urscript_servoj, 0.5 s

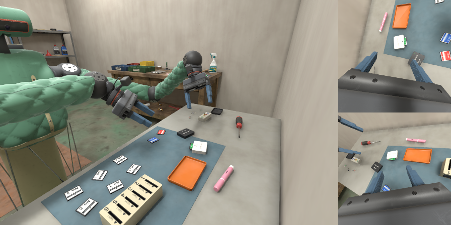R joints 95 26 -89 114 -133 61 75, 769 153 156, 65 47 -59, 50 -86 -14, 62. L joints 58 51 -31 97 -99 88 -62, 867 375 163, 39 -44 -81, -90 -2 -43, 92. Torso joints 538. Camera 1121 -255 393, -51 78 -38, 84 54 -1
servoj([1.6506, 0.4534, -1.5591, 1.9948, -2.3162, 1.0633, 1.3084]) # right
rq_move(110) # right
servoj([1.0185, 0.8830, -0.5480, 1.6947, -1.7199, 1.5420, -1.0769]) # left
rq_move(42) # left
set_torso([0.538])

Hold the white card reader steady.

servoj([1.6532, 0.2676, -1.6169, 1.8128, -2.2815, 1.1898, 1.3457]) # right
servoj([1.3053, 0.7036, -0.8936, 1.3128, -1.6001, 1.8528, -1.6819]) # left
